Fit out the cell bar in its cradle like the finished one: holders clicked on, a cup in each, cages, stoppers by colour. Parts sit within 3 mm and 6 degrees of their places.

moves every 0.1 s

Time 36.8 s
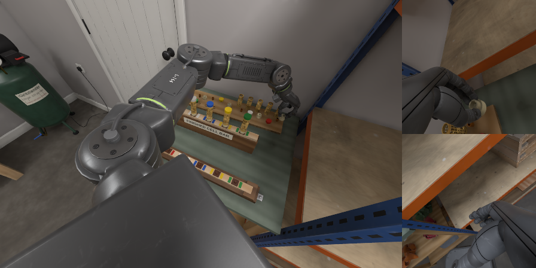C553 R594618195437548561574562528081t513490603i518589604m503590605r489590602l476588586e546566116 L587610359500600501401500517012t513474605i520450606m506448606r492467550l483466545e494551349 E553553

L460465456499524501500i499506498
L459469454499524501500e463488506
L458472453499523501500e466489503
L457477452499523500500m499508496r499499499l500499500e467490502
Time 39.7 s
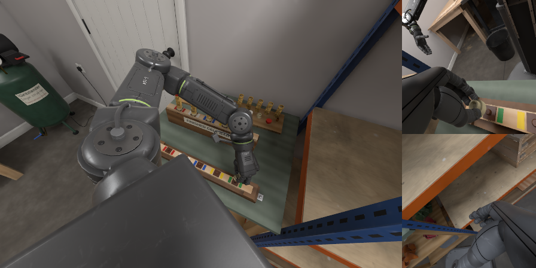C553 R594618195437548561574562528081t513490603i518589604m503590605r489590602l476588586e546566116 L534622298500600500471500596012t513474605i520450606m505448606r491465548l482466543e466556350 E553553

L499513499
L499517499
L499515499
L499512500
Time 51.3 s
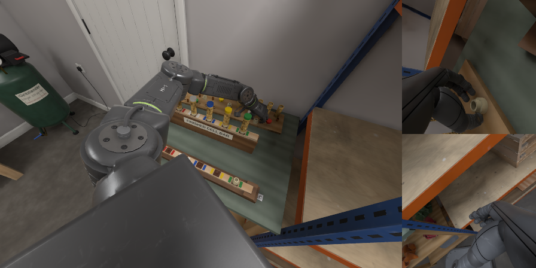C553 R594618195437548561574562528081t513490603i518589604m503590605r489590602l476588586e546566116 L571636377515593535408500539029t513482604i520439605m505441605r492466551l482466547e482564349 E553553

Ll500500501
Lr500500504
L499494499r500500502l500500501
L498489498l500500501
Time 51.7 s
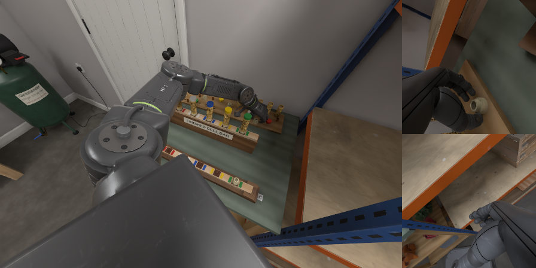C553 R594618195437548561574562528081t513490603i518589604m503590605r489590602l476588586e546566116 L571636377515593535408500539028t512481604i520440605m505441605r492466555l482466548e482563349 E553553

L498483496l500500501
L497480495
L498476496l500501502
L498471498
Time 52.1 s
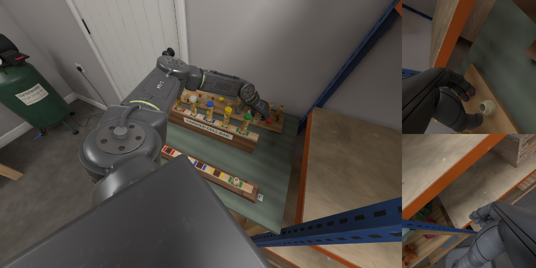C553 R594618195437548561574562528081t513490603i518589604m503590605r489590602l476588586e546566116 L571629376515593535408500539028t512481604i520440605m505441605r492466555l482467549e479560350 E553553

L499459499e491479503
L499450500499500500500e491475503
L500454501495498502500
L501469502489495505500
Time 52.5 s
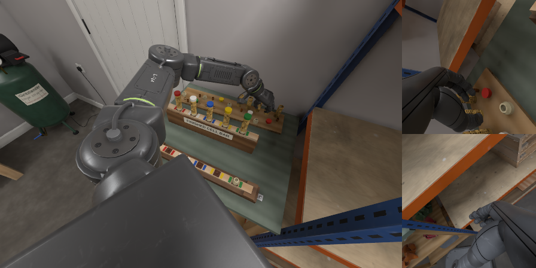C553 R594618195437548561574562528081t513490603i518589604m503590605r489590602l476588586e546566116 L571615376514593533408500539028t512481604i520440605m505441605r492466555l482467550e476553351 E553553

L502484504484492506500
L502493505481491507500
L502497505480491506500
L501502505481491506500
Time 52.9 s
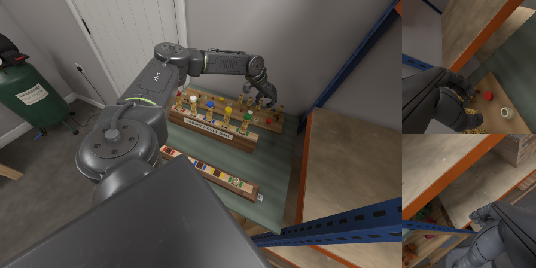C553 R594618195437548561574562528081t513490603i518589604m503590605r489590602l476588586e546566116 L571611377505599515405500530028t512481604i520440605m505441605r492466555l482467550e482552351 E553553

L500516503485493504500
L500530502491495503500
L500537500496498501500
L500533500
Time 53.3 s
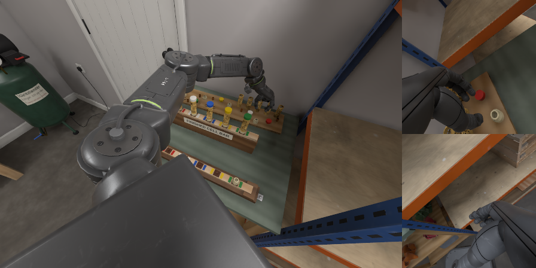C553 R594618195437548561574562528081t513490603i518589604m503590605r489590602l476588586e546566116 L571619378500600501403500523028t512481604i520440605m505441605r492466555l482467550e488558349 E553553

L499521499
L498510500500500500500
hold
hold
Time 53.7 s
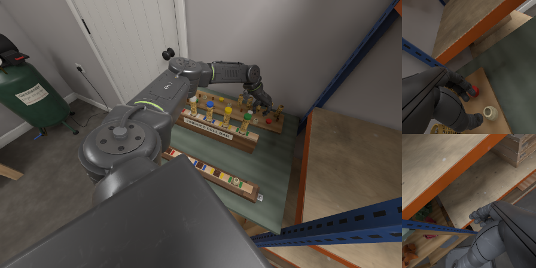C553 R594618195437548561574562528081t513490603i518589604m503590605r489590602l476588586e546566116 L571625378500600500403500523028t512481604i520440605m505441605r492466555l482467550e489561349 E553553

hold
L499511499
L499521498
L499528498e509513496
